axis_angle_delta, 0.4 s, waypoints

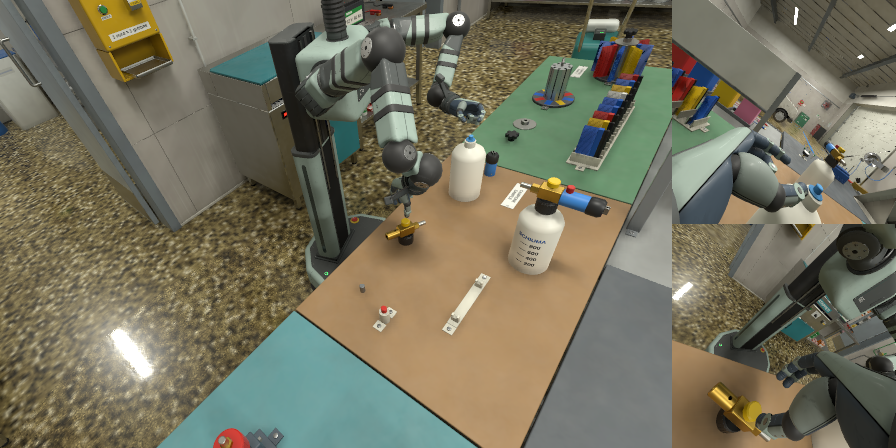R 355 -380 124, 0 1 -100, -64 77 1, 44, tips 12 11 105, 20 67 105, 5 68 105, -8 34 56. L 472 -67 212, 18 -98 -1, -98 -18 1, 17, tips 13 -19 104, 13 -60 105, 5 -37 62, -9 -34 55. Base. Camera 561 -1065 760, -38 62 -68, 91 39 -15

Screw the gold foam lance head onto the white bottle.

right position: 0.3 -0.3 -0.6; rotation: 0.02 0.02 1.00 3.5; gripper: 4.4; thumb: 0.0 0.0 0.0; index: 0.0 0.0 0.0; middle: 0.0 0.0 0.0; ring: 0.1 0.0 0.0
left position: 0.0 -0.1 0.0; rotation: 0.37 -0.93 -0.07 0.5; gripper: 1.7; thumb: 0.0 0.0 0.0; index: -0.1 -0.1 0.0; middle: 0.0 0.0 -0.1; ring: 0.0 0.0 0.0
base: 0.0 0.0 0.0
